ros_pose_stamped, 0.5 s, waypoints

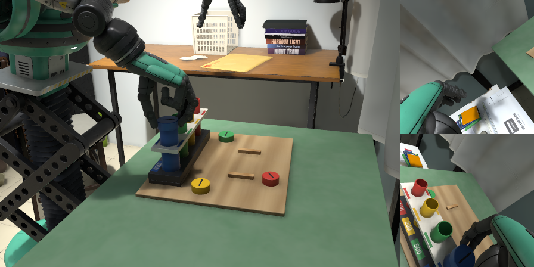R 502 -326 130, 1 1 -100, 86 51 1, 32, tips 15 22 124, 24 69 125, 7 69 125, -10 42 56, -22 42 51. L 494 153 240, 0 0 -100, -100 0 0, 96, tips 15 12 123, 21 -106 124, 4 -106 125, -13 -107 122, -28 -104 102. Camera 736 -928 378, -25 88 -40, 96 26 -3
right_pose: {position: {x: 0.5017, y: -0.3263, z: 0.1299}, orientation: {x: 0.493, y: 0.870, z: 0.005, w: 0.002}}
right_gripper: {position: 0.0325}
right_thumb: {thumb_x: 0.0146, thumb_y: 0.0219, thumb_z: 0.1243}
right_index: {index_x: 0.0243, index_y: 0.0692, index_z: 0.1255}
right_middle: {middle_x: 0.0069, middle_y: 0.0695, middle_z: 0.1251}
right_ring: {ring_x: -0.0100, ring_y: 0.0423, ring_z: 0.0561}
right_little: {little_x: -0.0217, little_y: 0.0415, little_z: 0.0513}
left_pose: {position: {x: 0.4943, y: 0.1535, z: 0.2405}, orientation: {x: 0.707, y: -0.707, z: 0.000, w: 0.000}}
left_gripper: {position: 0.0960}
left_thumb: {thumb_x: 0.0151, thumb_y: 0.0120, thumb_z: 0.1231}
left_index: {index_x: 0.0211, index_y: -0.1057, index_z: 0.1242}
left_middle: {middle_x: 0.0040, middle_y: -0.1062, middle_z: 0.1253}
left_ring: {ring_x: -0.0125, ring_y: -0.1068, ring_z: 0.1216}
left_little: {little_x: -0.0281, little_y: -0.1044, little_z: 0.1022}

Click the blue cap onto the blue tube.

right_pose: {position: {x: 0.5024, y: -0.3266, z: 0.1167}, orientation: {x: 0.493, y: 0.870, z: 0.005, w: 0.003}}
right_gripper: {position: 0.0176}
right_thumb: {thumb_x: 0.0196, thumb_y: 0.0549, thumb_z: 0.1133}
right_index: {index_x: 0.0219, index_y: 0.0517, index_z: 0.1205}
right_middle: {middle_x: 0.0061, middle_y: 0.0536, middle_z: 0.1192}
right_ring: {ring_x: -0.0100, ring_y: 0.0429, ring_z: 0.0559}
right_little: {little_x: -0.0211, little_y: 0.0408, little_z: 0.0517}
left_pose: {position: {x: 0.4944, y: 0.1536, z: 0.2404}, orientation: {x: 0.707, y: -0.707, z: 0.000, w: 0.000}}
